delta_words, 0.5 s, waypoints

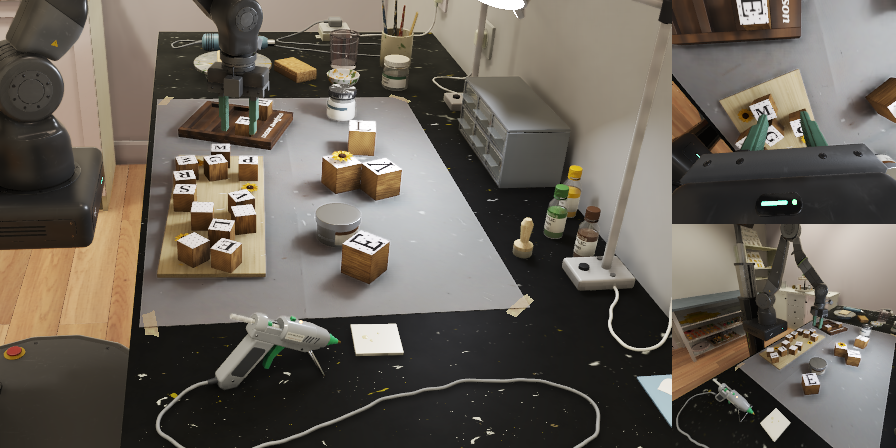R -160 666 1547, 0 100 1, 98 0 -19, 46. Base. Camera 764, 2 49 87, 100 -5 0

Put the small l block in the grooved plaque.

R right 1 down 1 near 207 ccw 3 B500500500
